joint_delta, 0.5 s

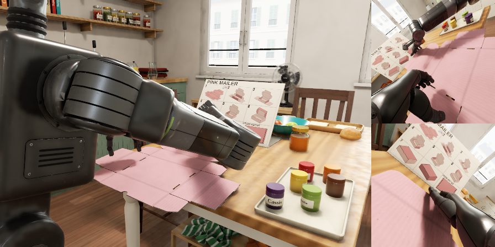R joints 75 15 -67 68 22 -61 56, 721 -65 21, 24 0 -97, 97 0 24, 0, tips 64 96 80, 23 81 105, 4 84 111, -13 78 106, -31 68 91. L joints 60 60 -61 142 47 -67 43, 387 127 61, 7 -8 -99, -81 58 -10, 76, tips 15 -1 124, 21 -92 126, 4 -93 125, -12 -93 122, -27 -91 109. Torso joints 180. Base. Camera -186 -553 353, 78 58 -22, 60 -80 1

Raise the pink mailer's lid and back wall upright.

Rt500500500i500500500m500500501r500500500l500500500 L487566534448496441596499t500499500i500500500m500500500r500500500l499497499
